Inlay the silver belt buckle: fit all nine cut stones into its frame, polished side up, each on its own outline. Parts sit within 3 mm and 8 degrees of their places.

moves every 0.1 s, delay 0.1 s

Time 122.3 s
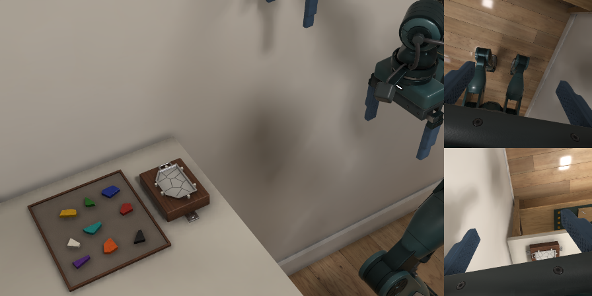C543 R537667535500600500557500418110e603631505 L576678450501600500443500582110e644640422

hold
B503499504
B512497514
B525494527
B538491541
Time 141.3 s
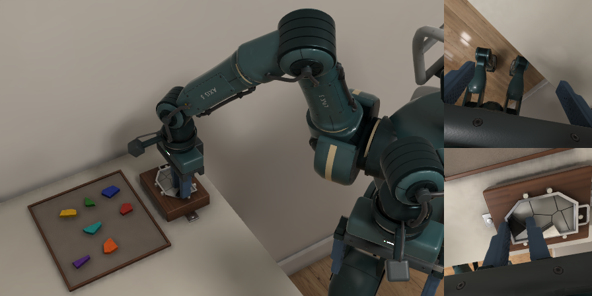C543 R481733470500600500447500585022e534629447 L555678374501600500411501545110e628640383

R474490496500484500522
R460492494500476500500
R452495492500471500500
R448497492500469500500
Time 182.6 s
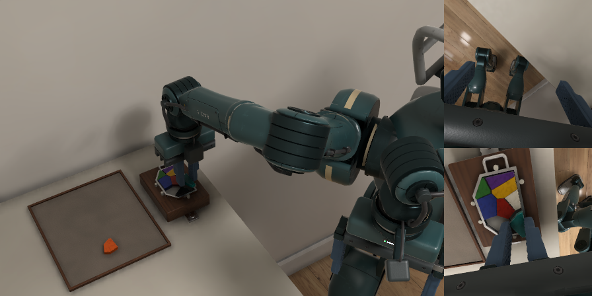C543 R484731474500600499585500553018e528652419 L555678374501600500411500545110e628640383

R500503500
R499502500
R498501500
hold
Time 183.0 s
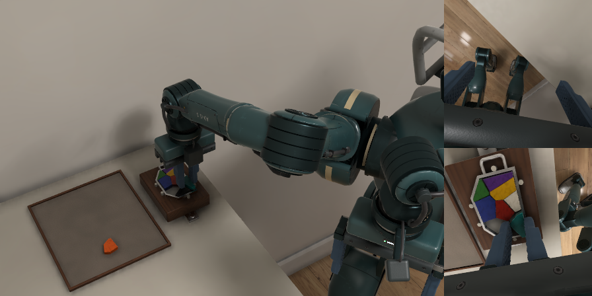C543 R483732474500600499586500552018e528653419 L555678374501600500411500545110e628640383

hold
R500502500
R500503500
hold
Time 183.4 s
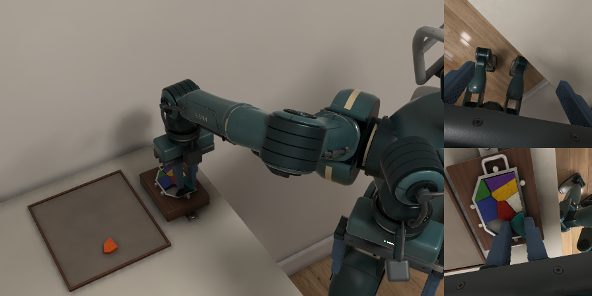C543 R483732474500600499585500552018e527653419 L555678374501600500411500545110e628640383

hold
R501500499
R501500499500500500510
R500500500500500500504
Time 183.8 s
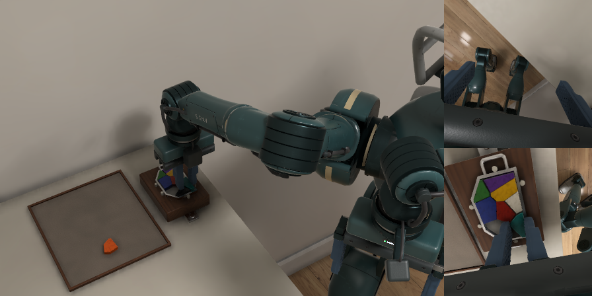C543 R483733474500600499585500552022e528653418 L555678374501600500411500545110e628640383

hold
hold
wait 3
R499496499
R497492497500501500500
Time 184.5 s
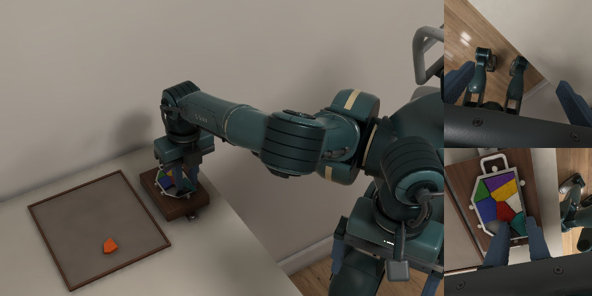C543 R483733474500600499585500552022e528653419 L555678374501600500411501545110e628640383

R489490489500503500500
R480491480500505500514
R470494471500507500500
R463497464500509500500
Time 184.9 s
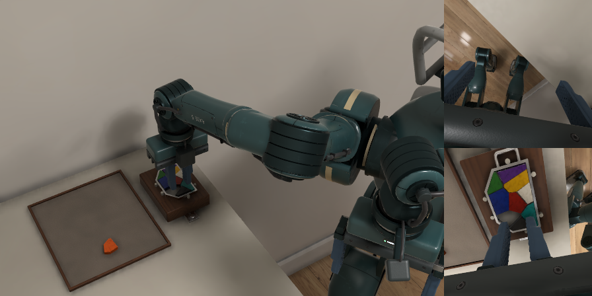C543 R477729468500600500588500547026e528656416 L555678374501600500411500545110e628640383

R459499460500509500500e491516494
R458500460500509500500e488515497
R459502460500510500500e485516498
R461506463499510501500
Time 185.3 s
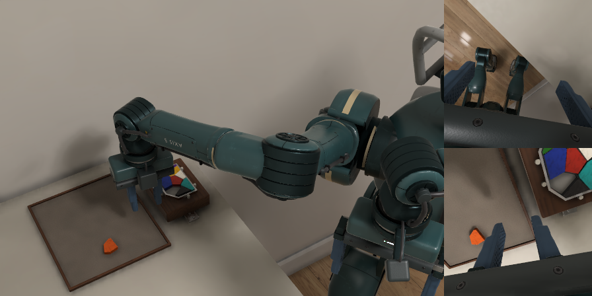C543 R460728452501600501594499535036e524663414 L555678374501600500411500545110e628640383

R469513470499509501500
R478518479499508500500
R488518489500506500500
R495513496500504501500
